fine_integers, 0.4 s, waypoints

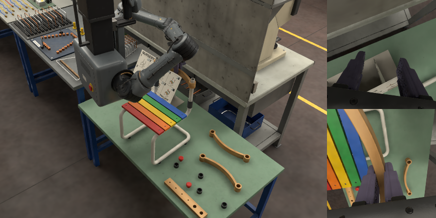R 413 -103 477, 0 0 -100, 98 22 0, 15. L 639 155 324, 33 -16 -93, -41 -91 1, 55. Base. Camera -540 -1407 1593, 42 63 -66, 85 -53 3
41294,-10252,47674,-19608,-24495,-13,1471,63946,15462,32390,29341,-6196,5579,5471,0,0,0

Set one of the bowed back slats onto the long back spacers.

41303,-10248,41578,-19656,-24534,-15,29,63954,15462,32395,29333,-6158,5401,5471,70,-16,2
